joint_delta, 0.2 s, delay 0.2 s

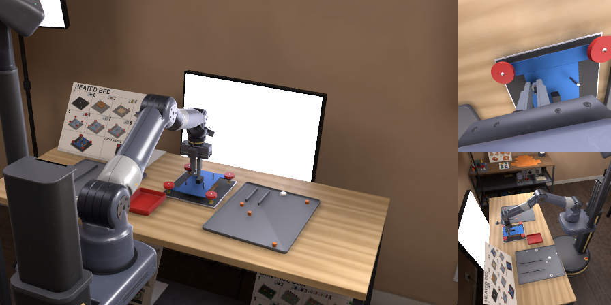R joints -3 71 37 0 72 0, 706 34 46, 0 0 -100, 5 -100 0, 11. Torso joints 499. Base. Camera -966 -744 976, 85 33 -42, 37 -93 3

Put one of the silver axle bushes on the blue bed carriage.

R500500500500500500512
